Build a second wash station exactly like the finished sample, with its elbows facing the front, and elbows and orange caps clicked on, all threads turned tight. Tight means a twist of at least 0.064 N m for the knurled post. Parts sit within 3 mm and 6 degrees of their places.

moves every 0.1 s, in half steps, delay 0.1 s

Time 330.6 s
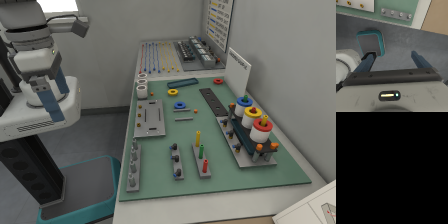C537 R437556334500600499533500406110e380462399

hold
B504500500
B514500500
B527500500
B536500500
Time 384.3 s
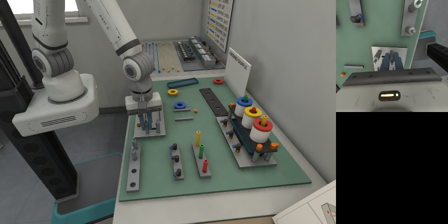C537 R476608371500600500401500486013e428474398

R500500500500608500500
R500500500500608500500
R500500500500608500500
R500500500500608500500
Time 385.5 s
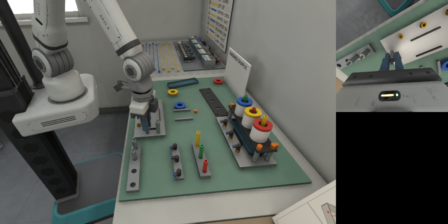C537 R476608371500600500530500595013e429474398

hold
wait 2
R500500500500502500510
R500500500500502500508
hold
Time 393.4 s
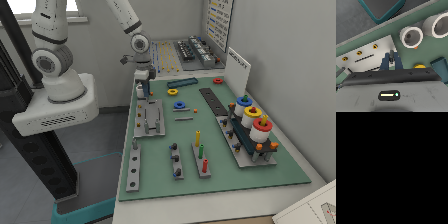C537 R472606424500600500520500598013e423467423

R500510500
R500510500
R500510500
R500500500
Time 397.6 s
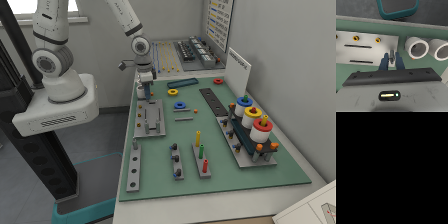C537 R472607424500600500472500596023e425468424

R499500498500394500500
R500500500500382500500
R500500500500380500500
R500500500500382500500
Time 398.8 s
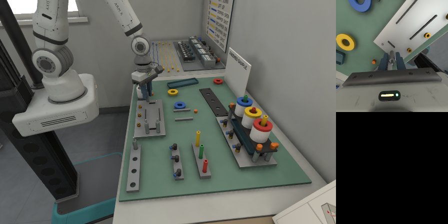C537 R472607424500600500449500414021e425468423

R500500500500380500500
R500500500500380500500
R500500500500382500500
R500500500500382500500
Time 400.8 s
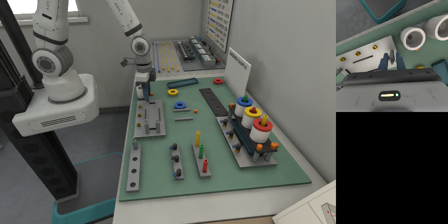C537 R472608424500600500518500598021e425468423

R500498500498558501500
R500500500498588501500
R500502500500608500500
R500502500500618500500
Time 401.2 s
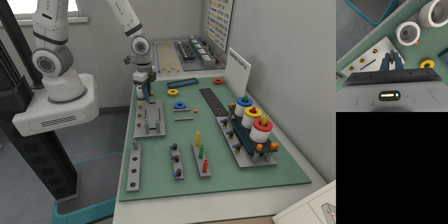C537 R472607424500600500551500586013e425468424

R500502500500618500496
R500502500500618500500
R500502500500620500500
R501502502500620500500
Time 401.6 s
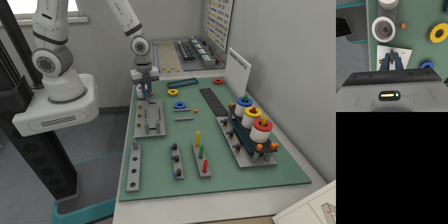C537 R472607424500600500598500522013e425468423

R501502502500618500500
R501502502500618500500
R501502502500620500500
R501502502500620500500
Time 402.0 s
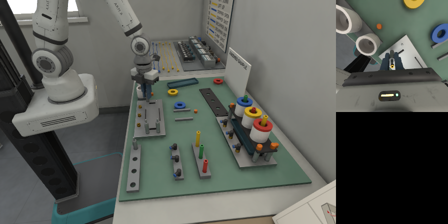C537 R472607424500600500582500442013e425468423

R503502500500620500500
R503502500500618500500
R503502500500618500500
R503502500500618500500
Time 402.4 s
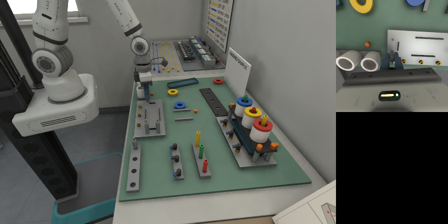C537 R472607424500600500512500401013e425468423

R502502499500620500500
R502502499500620500500
R502502499500620500500
R502502499500618500500
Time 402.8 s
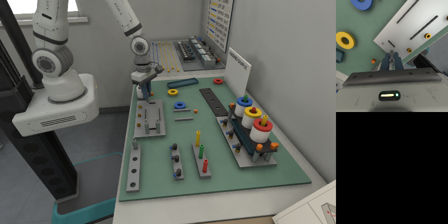C537 R472608424500600500435500424013e425468424

R502502499500618500500
R502502499500618500500
R500502497500620500500
R500502497500620500500
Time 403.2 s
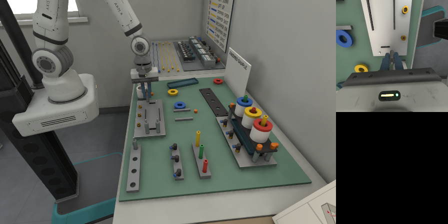C537 R472608424500600500400500496013e425468424

R500502497500620500500
R500502497500618500500
R499502498500616500500
R499502498500600500500
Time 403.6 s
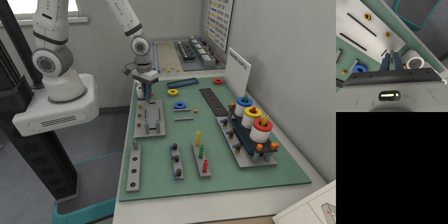C537 R472608424500600500430500572013e425468424

R499500498500574500510
R499500498500518500508
R499500498500462500500
R500500500500418500500
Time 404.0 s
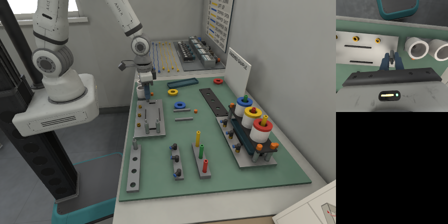C537 R472608424500600500472500596019e425468424

R500500500500394500500
R500500500500382500500
R500500500500380500500
R500500500500382500500
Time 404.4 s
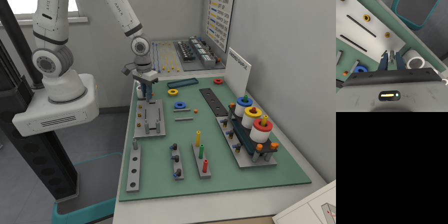C537 R472608424500600500418500558021e425468424

R500500500500382500500
R500500500501382502500
R500500500501380502500
R500500500500380500500
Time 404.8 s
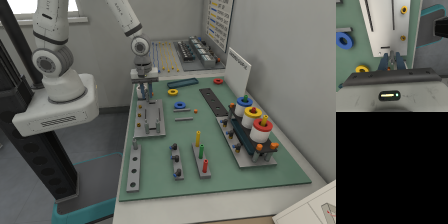C537 R472608424500600500402500479021e425468424

R500500500500382500500
R500500500500382500500
R500500500500382500500
R500500500500380500500
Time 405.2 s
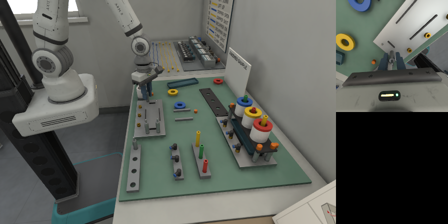C537 R472608424500600500450500414021e425468424

R500498500500380500500
R500500500500382500500
R500500500500382500500
R500500500500382500500
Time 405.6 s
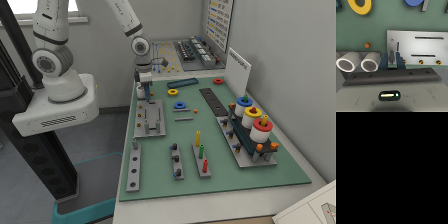C537 R472608424500600500530500405021e425468424

R500498500500380500500
R500500500500380500500
R500500500500382500500
R500500500501382502500
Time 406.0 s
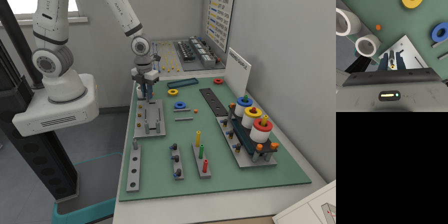C537 R472608424500600500591500458021e425468424

R500500500500382500500
R499500498500380500500
R500500500500380500500
R500498500500382500500
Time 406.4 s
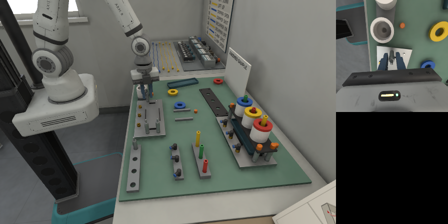C537 R472608424500600500592500539021e425468424

R500500500502384499500
R500500500502400499500
R500500500500422500500
R500500500500454500500
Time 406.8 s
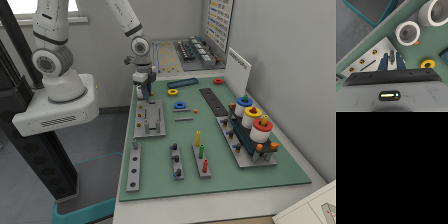C537 R472608424500600500538500593021e425468423

hold
hold
hold
hold
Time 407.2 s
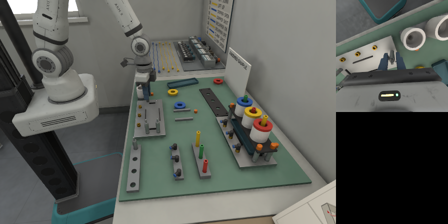C537 R472608424500600500518500598021e425468423

R500498500500528500489
R500498500500558500500
R500500500498588501500
R500500500498606501500
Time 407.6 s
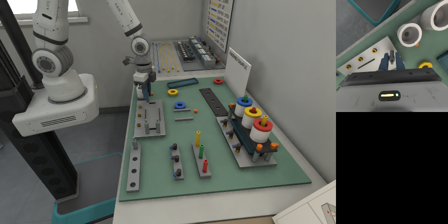C537 R472608424500600500543500590014e425468423

R500500500500616500500
R500500500500620500500
R500500500500620500496
R500500500500618500500
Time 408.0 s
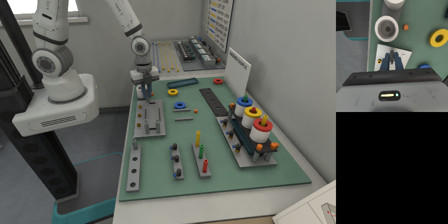C537 R472608424500600500595500531013e425468423

R500500500500618500500
R500500500500618500500
R501500502500620500500
R501500502500620500500
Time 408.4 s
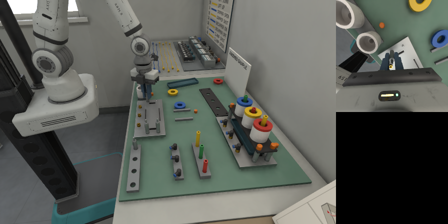C537 R472608424500600500587500451013e425468423

R501500502500618500500
R503500500500618500500
R503500500500620500500
R502500499500620500500
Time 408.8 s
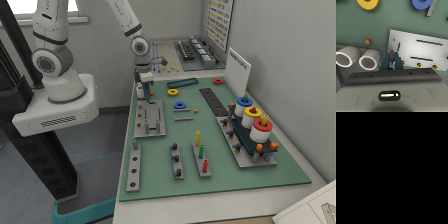C537 R472608424500600500523500403013e425468424

R502500499500618500500
R502500499500618500500
R502500499500620500500
R502500499500620500500
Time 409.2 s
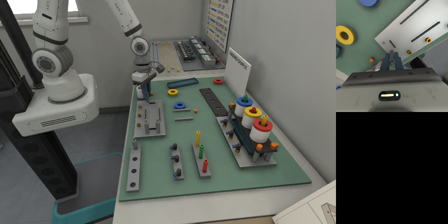C537 R472608424501600500443500418013e425468424

R502500499500618500500
R502500499500618500500
R502500499500620500500
R502500499500620500500
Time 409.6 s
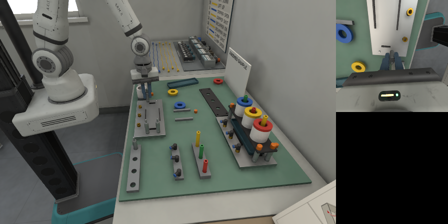C537 R472608424500600500401500486013e425468424

R500500497500618500500
R500500497500618500500
R500500497500620500500
R499500498500616500500
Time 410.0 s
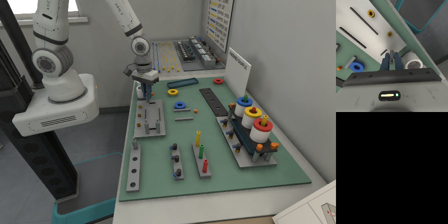C537 R472608424500600500423500564013e425468424

R499500498500600500500
R499500498500574500510
R499500498500522500508
R499500498500468500500
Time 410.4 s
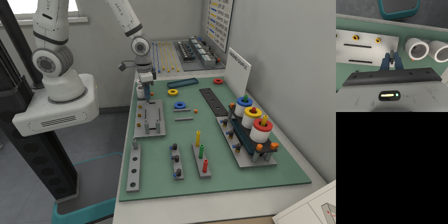C537 R472608424500600500475500597014e425468424

R500500500500424500500
R500500500500402500500
R500500500500394500500
R500500500500392500500
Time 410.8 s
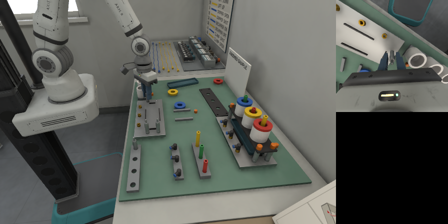C537 R472608424500600500429500570021e425468424

R500500500500392500500
R500500500500392500500
R500500500501392502500
R500500500501390502500
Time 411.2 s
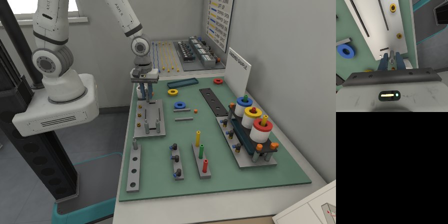C537 R472608424500600500400500502021e425468424

R500500500500390500500
R500498500500394500500
R500498500500410500500
R500500500500434500487
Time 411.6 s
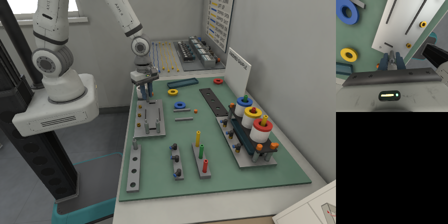C537 R472608424500600500425500434021e425468424

R500500500500484500500
R500500500500534500500
R500500500500576500500
R500500500500598500500
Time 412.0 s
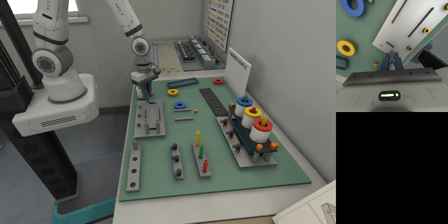C537 R472608424500600500426500432013e425468424

R500500500500606500500
R500500500500608500500
R500500500500608500500
R500500500500608500500
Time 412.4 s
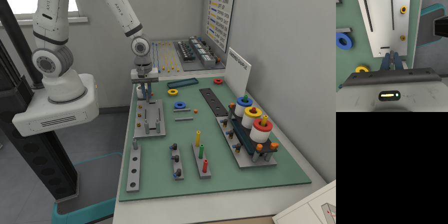C537 R472608424500600500400500500013e425468424

R500500500500608500500
R500500500500610500500
R500500500500610500500
R500500500498606501500
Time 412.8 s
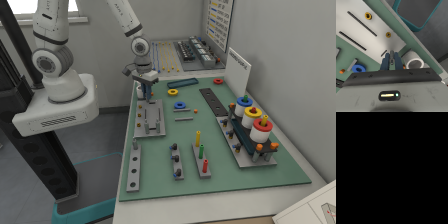C537 R472608424500600500427500569013e425468423

R502500499498592501500
R502500499500572500504
R502500499500542500500
R500500500500518500500
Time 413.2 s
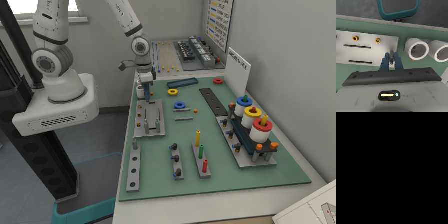C537 R472608424500600500477500597013e425468424

hold
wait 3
R502500499500500500510
R502500499500500500508
hold
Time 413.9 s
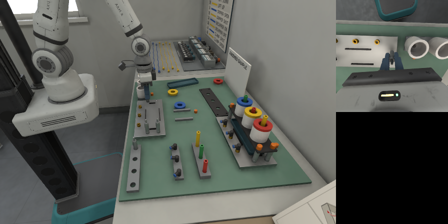C537 R472608424500600500480500598013e425468424

R500500500
R498488501
R498466501
R499438498
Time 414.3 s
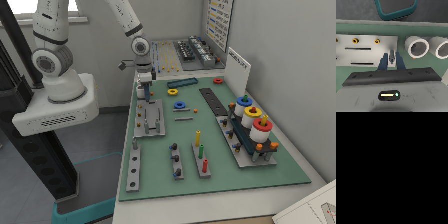C537 R472607424500600500480500598021e425468424

R499414496
R500416480500480500500
R497440457500444500500
R498472436500414500505
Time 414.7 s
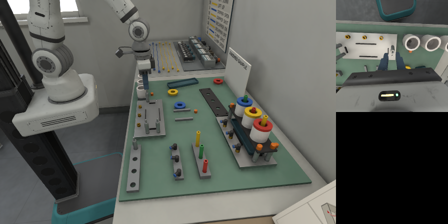C537 R472593423500600500476500597021e411463423

R496492424500404500500
R495502422500402500500
R494504421500402500500
R495504422500402500500
